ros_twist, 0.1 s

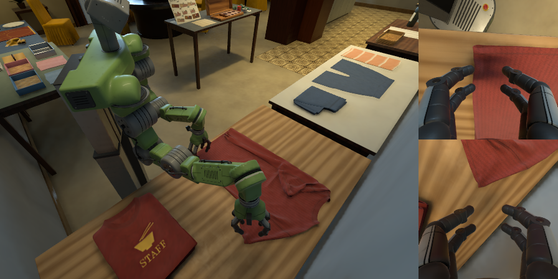R 409 -584 1001, 11 -17 -98, 91 -37 17, 45, tips 19 -31 147, 18 31 147, -18 31 147, -18 -31 147. L 316 -99 871, 0 0 -100, 84 53 0, 45, tips 18 30 147, 18 -31 147, -18 -31 147, -18 30 147. Base. Camera 227 -817 1694, 14 69 -71, 98 -21 -2

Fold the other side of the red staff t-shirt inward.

right_twist: {linear: {x: 0.041, y: 0.057, z: -0.142}, angular: {x: 0.21, y: 0.19, z: 0.43}}
right_gripper: {position: 0.045}
right_thumb: {thumb_x: 0.000, thumb_y: 0.000, thumb_z: 0.000}
right_index: {index_x: 0.000, index_y: 0.000, index_z: 0.000}
right_middle: {middle_x: 0.000, middle_y: 0.000, middle_z: 0.000}
right_ring: {ring_x: 0.000, ring_y: 0.000, ring_z: 0.000}
left_twist: {linear: {x: -0.019, y: 0.006, z: -0.013}, angular: {x: 0.00, y: 0.00, z: 0.00}}
left_gripper: {position: 0.045}
left_thumb: {thumb_x: 0.000, thumb_y: 0.000, thumb_z: 0.000}
left_index: {index_x: 0.000, index_y: 0.000, index_z: 0.000}
left_middle: {middle_x: 0.000, middle_y: 0.000, middle_z: 0.000}
left_ring: {ring_x: 0.000, ring_y: 0.000, ring_z: 0.000}
cmd_vel: {linear: {x: 0.000, y: 0.000}, angular: {z: 0.00}}
